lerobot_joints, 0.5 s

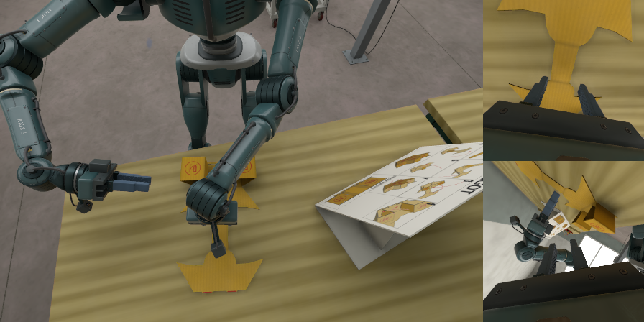R joints 67 53 -84 78 -24 62 39, 506 -161 953, -1 95 -31, -72 -22 -66, 27. L joints 62 -11 -40 39 33 -97 31, 573 0 845, -4 -3 -100, -2 -100 3, 59. Torso joints 397. Base. Camera 723 74 1469, -46 -1 -89, 2 100 -2
{"right_j1.pos": 67.3, "right_j2.pos": 53.0, "right_j3.pos": -83.6, "right_j4.pos": 77.7, "right_j5.pos": -24.0, "right_j6.pos": 62.3, "right_j7.pos": 38.6, "right_grip.pos": 25, "left_j1.pos": 61.6, "left_j2.pos": -10.5, "left_j3.pos": -39.9, "left_j4.pos": 38.8, "left_j5.pos": 32.6, "left_j6.pos": -96.5, "left_j7.pos": 31.5, "left_grip.pos": 54, "t1.pos": 396.8, "forward.pos": 0.0, "left.pos": 0.0, "turn_left.pos": 0.0}

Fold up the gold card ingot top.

{"right_j1.pos": 67.1, "right_j2.pos": 52.5, "right_j3.pos": -83.7, "right_j4.pos": 76.8, "right_j5.pos": -23.2, "right_j6.pos": 62.5, "right_j7.pos": 40.0, "right_grip.pos": 25, "left_j1.pos": 62.2, "left_j2.pos": -11.7, "left_j3.pos": -40.5, "left_j4.pos": 35.5, "left_j5.pos": 31.7, "left_j6.pos": -95.2, "left_j7.pos": 32.3, "left_grip.pos": 54, "t1.pos": 396.8, "forward.pos": -0.1, "left.pos": -0.2, "turn_left.pos": 0.0}
